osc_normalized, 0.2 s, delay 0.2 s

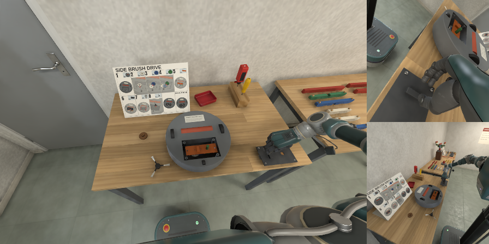R 355 -486 853, 2 1 -100, 1 100 1, 22, tips 15 29 124, 24 66 125, 6 66 125, -10 40 66, -21 39 59. Base. Camera 125 -18 1494, 58 -8 -81, -14 -99 0

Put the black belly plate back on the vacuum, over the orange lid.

[0.000, 0.000, 0.000, 0.000, 0.000, 0.000, 0.46, 0.000, 0.000, 0.000, 0.000, 0.000, 0.000, 0.000, 0.000, 0.000, 0.000, 0.000, 0.000, 0.000, 0.000, 0.000, 0.000, 0.000, 0.000]
